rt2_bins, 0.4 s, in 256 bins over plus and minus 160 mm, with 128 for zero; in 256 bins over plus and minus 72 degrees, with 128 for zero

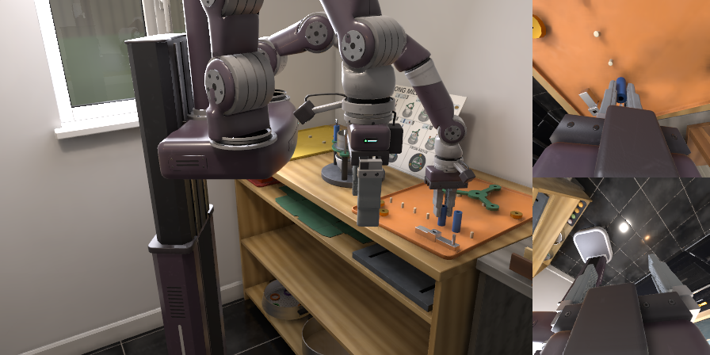R 274 -391 299, 0 0 -100, 0 -100 0, 94. L 529 111 44, 0 0 -100, 100 10 0, 19. Base. Camera 213 -991 572, -13 92 -36, 99 12 -5

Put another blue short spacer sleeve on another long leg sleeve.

0 128 128 128 128 128 128 0 128 128 137 128 128 128 255 128 128 128
